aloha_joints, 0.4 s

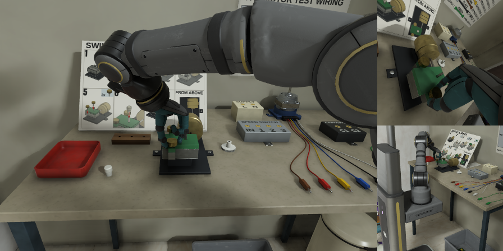R joints -59 32 -4 69 -32 94 114, 395 317 939, 0 0 -100, 55 -84 0, 15, tips 13 20 105, 13 58 105, 5 36 62. Torso joints 428. Base. Camera -33 319 1179, 90 -8 -42, -7 -100 4
[-1.028, 0.563, -0.076, 1.197, -0.553, 1.641, 1.983, 0.18, 0.013, 0.020, 0.105, 0.013, 0.058, 0.105, 0.005, 0.036, 0.062, 0.428, 0.000, 0.000, 0.000]

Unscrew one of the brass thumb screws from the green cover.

[-1.028, 0.563, -0.076, 1.195, -0.554, 1.642, 1.981, 0.00, 0.014, 0.033, 0.102, 0.014, 0.045, 0.103, 0.005, 0.036, 0.060, 0.428, 0.000, 0.000, 0.000]
